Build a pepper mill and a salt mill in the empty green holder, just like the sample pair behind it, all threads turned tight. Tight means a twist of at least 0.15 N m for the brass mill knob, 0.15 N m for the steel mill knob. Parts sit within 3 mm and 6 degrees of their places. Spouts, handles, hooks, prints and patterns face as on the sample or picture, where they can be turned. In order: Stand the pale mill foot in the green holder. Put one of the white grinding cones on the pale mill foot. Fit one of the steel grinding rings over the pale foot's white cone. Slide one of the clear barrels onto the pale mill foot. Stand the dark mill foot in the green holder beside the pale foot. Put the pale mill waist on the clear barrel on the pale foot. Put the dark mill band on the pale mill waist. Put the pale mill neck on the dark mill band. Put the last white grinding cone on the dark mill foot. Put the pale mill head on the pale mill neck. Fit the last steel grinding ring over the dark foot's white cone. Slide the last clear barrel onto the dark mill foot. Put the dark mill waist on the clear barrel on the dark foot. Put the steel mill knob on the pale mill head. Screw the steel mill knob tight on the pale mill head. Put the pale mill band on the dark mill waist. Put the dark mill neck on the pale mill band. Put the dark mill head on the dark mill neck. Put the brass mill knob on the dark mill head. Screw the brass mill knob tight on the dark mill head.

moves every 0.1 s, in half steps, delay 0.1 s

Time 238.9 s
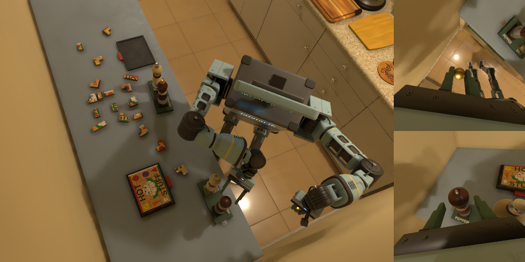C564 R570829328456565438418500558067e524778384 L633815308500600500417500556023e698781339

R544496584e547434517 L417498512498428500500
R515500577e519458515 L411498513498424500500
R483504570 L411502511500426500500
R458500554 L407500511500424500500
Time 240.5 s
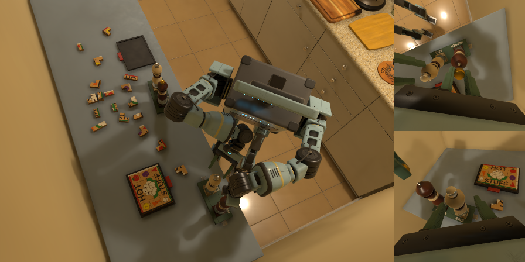C564 R553828350456565438418500558067e506768399 L563815318500600500487500401023e633772346

L492500501500492500500
hold
L498500500
hold
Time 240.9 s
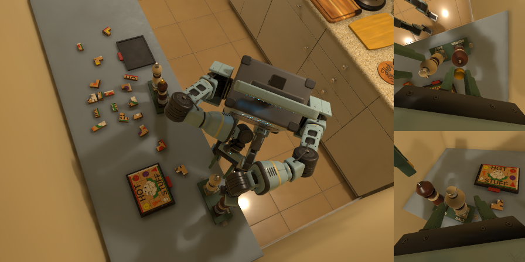C564 R553828350456565438418500558067e506768399 L562815318500600500491500400023e631773347

hold
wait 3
L510520500
L518538499500500502500e534500482
L516538497
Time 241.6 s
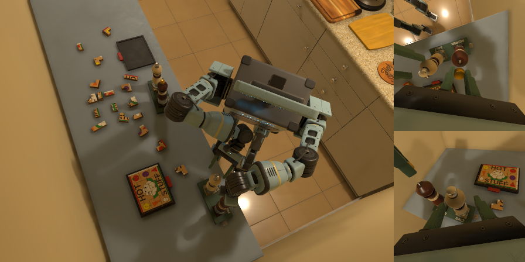C564 R553828351456565438418500558067e506768399 L563818318500600500491500400023e635773345

L506524499
L500524500
L498520500
L500512500
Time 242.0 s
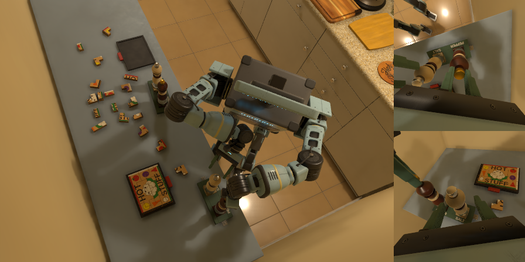C564 R553828350456565438418500558067e506768399 L564824317500600500491500400023e637774343

hold
hold
hold
L500506500500550500500
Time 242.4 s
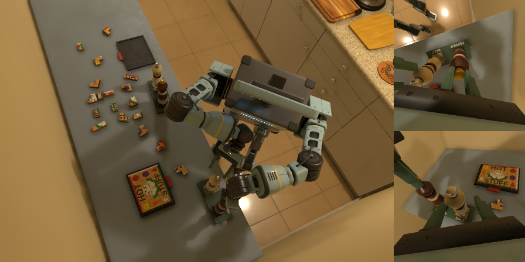C564 R553828350456565438418500558067e506768399 L564825318499600500491500400023e637774343

L500504500500598500500
R500500498 L500504500500616500500
L500504500500618500500
L500504500500620500500
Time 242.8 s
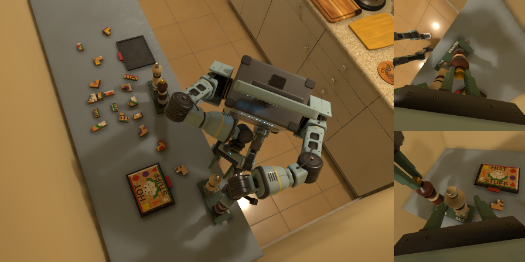C564 R553828350456565438418500558067e506768399 L564825318499600500423500436023e637777342

L500504500500618500500
L500504500500618500500
L498504500500620500500
L500504500500618500500
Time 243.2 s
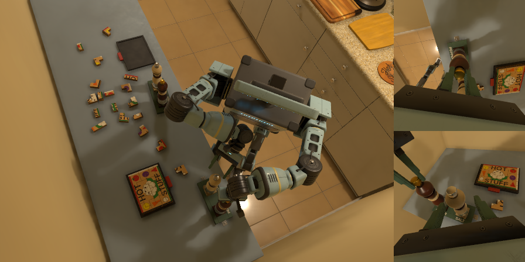C564 R553828350456565438418500558067e506768399 L564825317499600500402499519023e637780340

L500504500500618500500
L500504500500618500500
L500504500500618500500
L500504500500620500500e500506498
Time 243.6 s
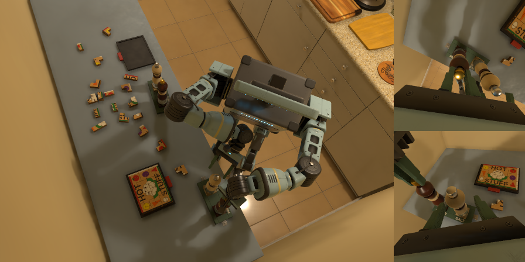C564 R553828350456565438418500558067e506768399 L564825317500600500452500588023e637783340

L500504500500620500500
R500500500 L500504500500620500500
L500504500500618500500
L500504500500620500500
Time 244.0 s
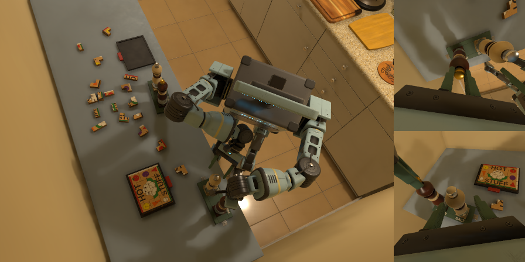C564 R553828350456565438418500558067e506769399 L564825318500600500538500593023e637784339

L500504500500618500500
L498504500500618500500
L498502500500618500500
L500502500500620500500
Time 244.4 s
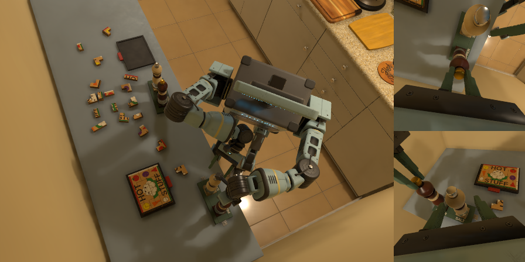C564 R554828350456565438418500558067e506769399 L564825318500600500595500530023e636786339

L500502500500620500500
L498502500500618500500
L498502500500616500500e498500500
L500502500500618500500
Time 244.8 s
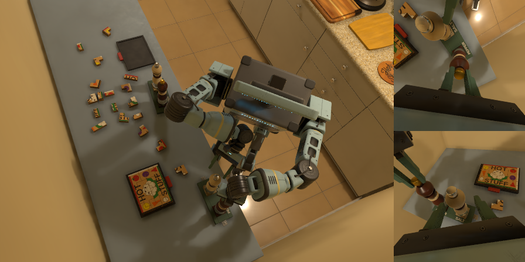C564 R554828350456565438418500558067e506769399 L564825317500600500584500445023e636787339

L500502500500610500500
L500502500500568500500
hold
hold
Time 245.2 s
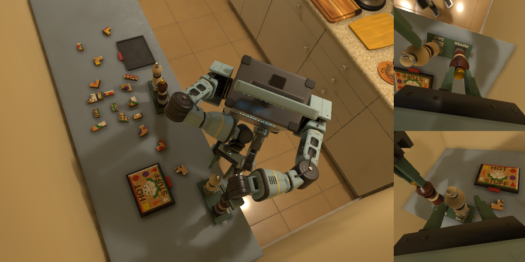C564 R554828350456565438418500558067e506768399 L564825317500600500544500410023e636788338

hold
L498502500500500500510
hold
hold
hold
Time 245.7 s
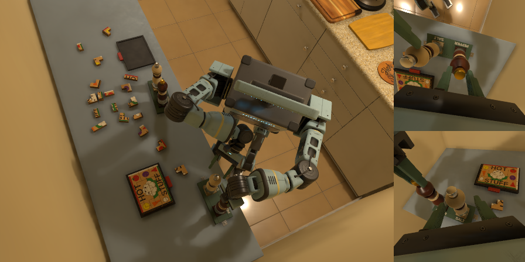C564 R553828350456565438418500558067e506768399 L564825318500600500544500410033e636788338

Re500502500 L502500500500472500500e505484503
L502500500500424500500
L500498500500392500500
L500498500500382500500e501486504
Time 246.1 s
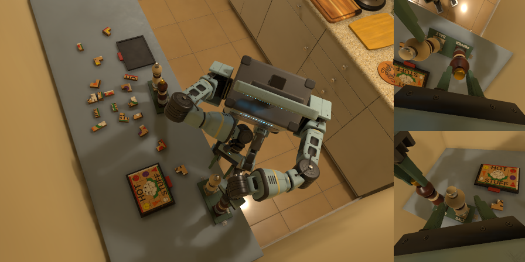C564 R554828350456565438418500558067e506769399 L564825318500600500574500432033e636785339

L500500500500382500500
L500498500500380500500
L500498500500382500500
L500500500500382500500
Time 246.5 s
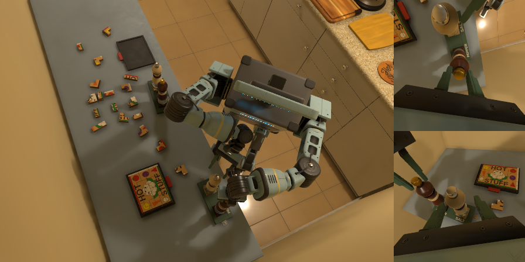C564 R553828350456565438418500558067e506769399 L564825318500600500599500515033e636783340

L500500500500382500500
L500500500500380500500
L500498500500380500500e503484506
L500498500498382500500
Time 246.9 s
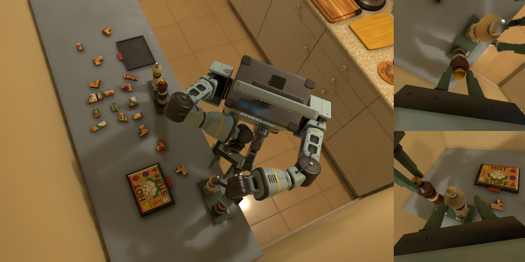C564 R553828350456565438418500558067e506769399 L564825318500600501550499587033e636781340

L500498500498382500500
L500502500500382500500
L500500500500380500500
L500500500500380500500
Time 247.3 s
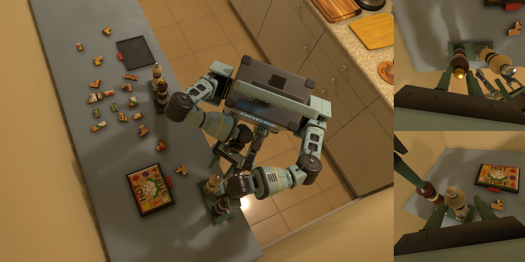C564 R553828350456565438418500558067e506768399 L564825318500600500463500593033e637778341

L500498500500382500500e501484508
L500498500500382500500
L500498500500382500500
L500500500498380500500
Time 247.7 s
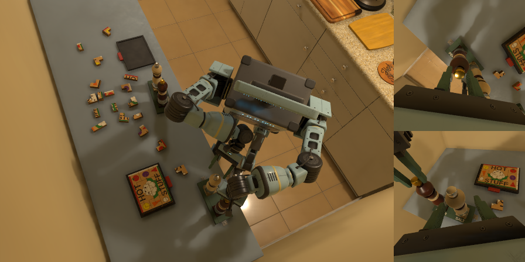C564 R554828350456565438418500558067e506769399 L564824318500600501404500529033e636775343

L500500500500380500500
L500500500500382500500
L500498498500382500500e496480513
L500498500500382500500
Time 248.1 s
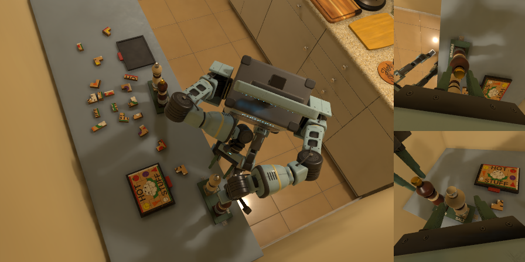C564 R554828350456565438418500558067e506769399 L564824318500600500417500444033e636772345

L500498500500380500500
L502500500500382500500
L500500500500408500478
L500500500500454500500
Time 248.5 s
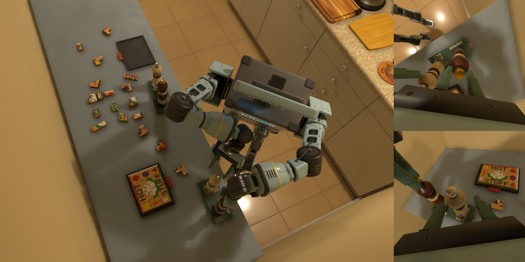C564 R553828350456565438418500558067e506769399 L564824317499600500490500400033e635768347

hold
hold
L500498500500526500500
L500500500500570500500
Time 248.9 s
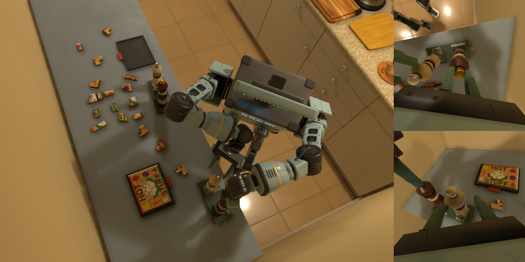C564 R553828350456565438418500558067e506769399 L564824318500600500500500400023e635769347

L500500500500602500500
L500500500500610500500
L500500500500612500500
L500500500500614500500e501510494
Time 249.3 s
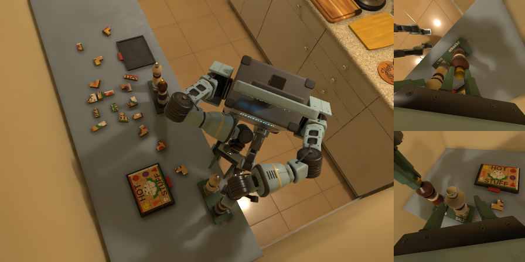C564 R553828350456565438418500558067e506769399 L564824318500600500432500427023e636772344

L498500500500612500500
L498500500500612500500
L500500500500612500500
L500500500500612500500
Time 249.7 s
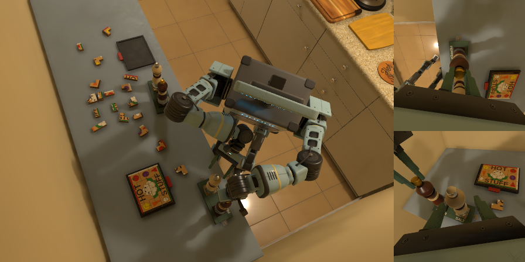C564 R553828350456565438418500558067e506769399 L564824317500600500400500502023e636775343

L500500500500612500500
L500500502500614500500
L500500500500612500500
L500500500500614500500e497506496
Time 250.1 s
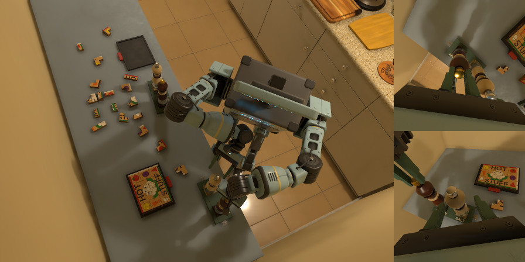C564 R553828350456565438418500558067e506769399 L564824318500600500435500576023e637778341

L500500500500614500500
L500498500500612500500
L500498500500610500500
L500500500500612500500
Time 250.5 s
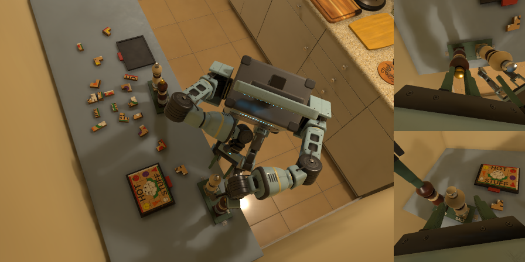C564 R553828350456565438418500558067e506769399 L564824317500600500514500599023e637780341

L498498500500612500500
L498498500500612500500
L500500500500612500500
L500500500500612502500
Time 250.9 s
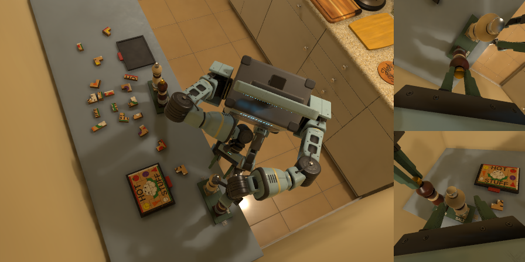C564 R553828350456565438418500558067e506769399 L564824317500600500583500555023e636783340

L500500500500612502500e502502498
L498498500500612500500
L498498500500612500500
L500500502500612502500
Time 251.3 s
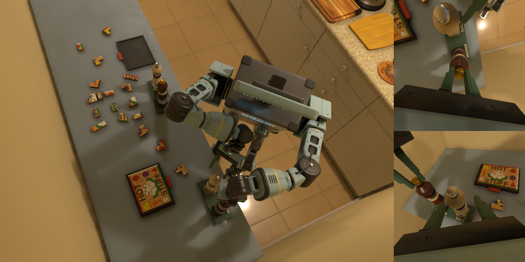C564 R554828350456565438418500558067e506769399 L564824317500600500597500474023e636784340

L500500502500612502500
L500500500500612502500
L498498500500588500500
L498498500500544500500
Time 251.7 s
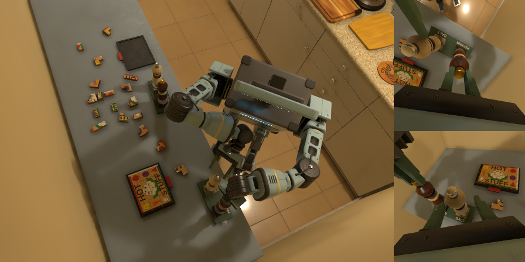C564 R554828350456565438418500558067e506769399 L564824317500600500547500412023e636786339

hold
hold
hold
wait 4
L500498502500500500511
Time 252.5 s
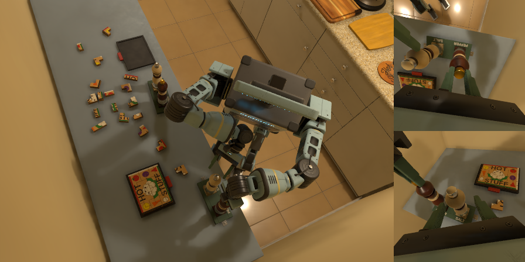C564 R553828350456565438418500558067e506769399 L564824317500600500537500407023e636786339

hold
hold
L500500500
L500500498500474500500
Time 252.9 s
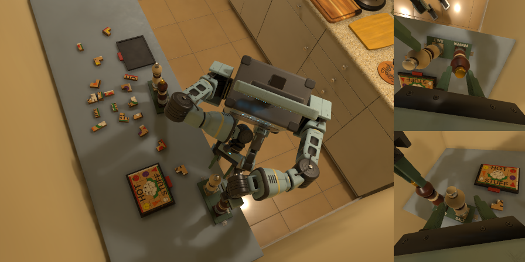C564 R553828350456565438418500558067e506769399 L564824318500600500537500407034e636786339

L500500500500430500500
L500500500500400500500
L500500500500390500500e505490503
L500500500500388500500
